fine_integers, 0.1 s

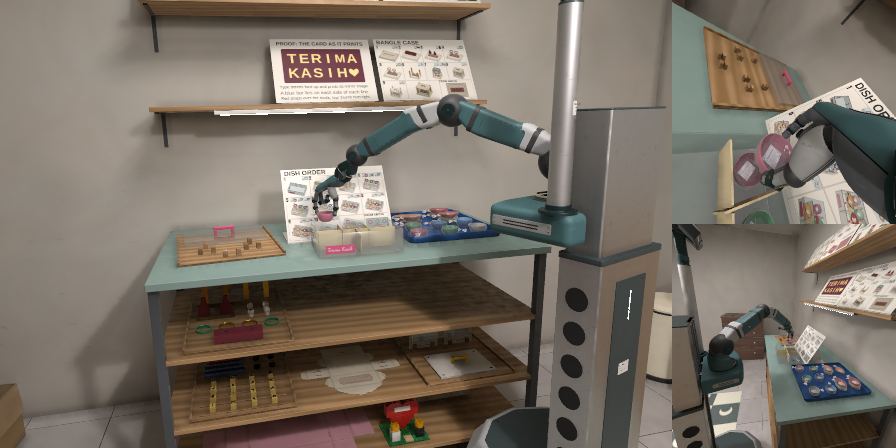R 724 390 135, 3 4 -100, 88 47 5, 40, tips 15 9 125, 15 83 126, 7 45 65. Base. Camera -766 1222 466, 84 -49 -22, -51 -86 -3
72370,39027,13464,16057,26936,803,4030,1458,885,12461,1489,8343,12564,651,4489,6463,0,0,0

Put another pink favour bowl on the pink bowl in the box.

72308,39055,12026,16055,26886,972,2498,1452,1494,12461,1514,7726,12555,653,4498,6465,5,0,2
